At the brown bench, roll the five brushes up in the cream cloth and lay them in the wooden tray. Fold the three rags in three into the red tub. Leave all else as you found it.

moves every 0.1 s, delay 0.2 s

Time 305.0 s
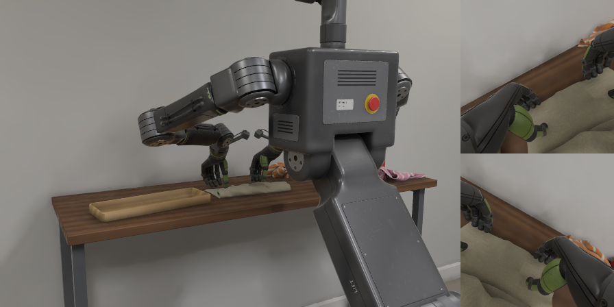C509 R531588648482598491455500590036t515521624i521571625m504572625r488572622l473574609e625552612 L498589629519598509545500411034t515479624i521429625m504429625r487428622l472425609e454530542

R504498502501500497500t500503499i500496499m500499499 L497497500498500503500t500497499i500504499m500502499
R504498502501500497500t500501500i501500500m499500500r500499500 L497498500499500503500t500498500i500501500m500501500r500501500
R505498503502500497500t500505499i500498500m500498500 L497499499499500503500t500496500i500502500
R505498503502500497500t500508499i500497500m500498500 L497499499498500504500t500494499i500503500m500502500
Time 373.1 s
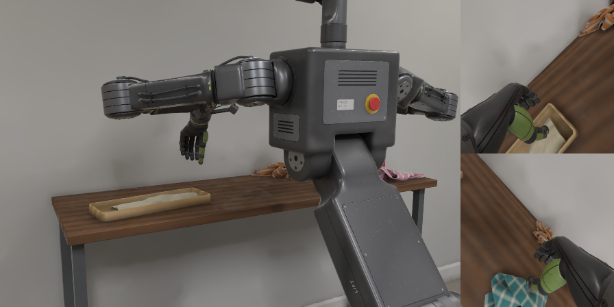C509 R587562641500600500434500575040t515519624i521574625m504574625r487575622l472577609e676520598 L483561599497600502530503405050t515486624i521421625m504420625r487420622l472418610e440511520

L529492524
L524493521500501499500
L518495515
L512496510500500499500
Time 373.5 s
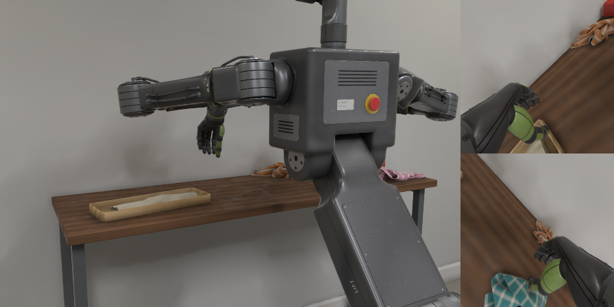C509 R588562641500600500434500575040t515519624i521574625m504574625r487575622l472577609e676520598 L496558611499600500529501404050t515486624i521421625m504420625r487420622l472418610e445511537

L506497504
L501498500
hold
hold
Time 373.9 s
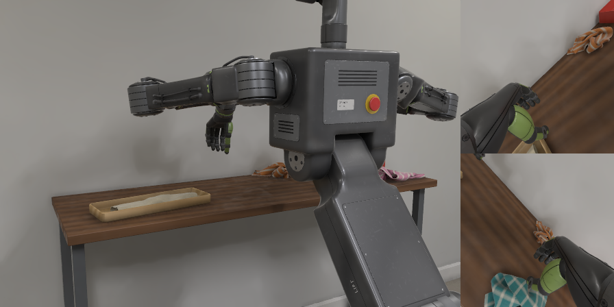C509 R588562641500600500434500575040t515519624i521574625m504574625r487575622l472577609e676520598 L500556615500600500529500404050t515486624i521421625m504420625r487420622l472418610e448511541

hold
hold
L499499498
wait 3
B500499500
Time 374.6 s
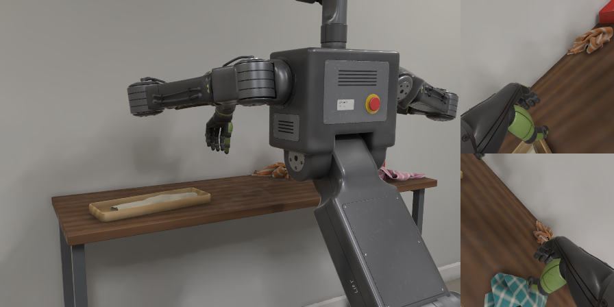C509 R588562641500600500434500575040t515519624i521574625m504574625r487575622l472577609e676520598 L500556614500600500529500404050t515486624i521421625m504420625r487420622l472418610e448511541

B500494500
B500488500
B501481500
B501474500
B501468500
